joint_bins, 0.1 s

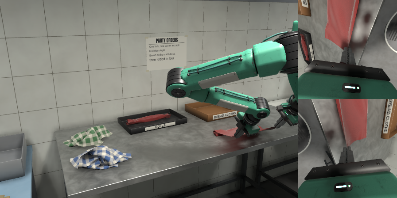R joints 71 32 -130 137 12 -93 37, 353 -146 59, 56 -4 -83, 82 -6 57, 2. L joints 71 34 -126 136 10 -86 26, 373 128 60, 56 -6 -83, -82 6 -56, 2. Torso joints 781. Base. Camera -411 1031 567, 85 -46 -27, -48 -88 -3

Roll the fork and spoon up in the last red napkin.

121 130 131 126 124 128 124 9 125 128 126 126 124 129 129 9 127 128 128 128
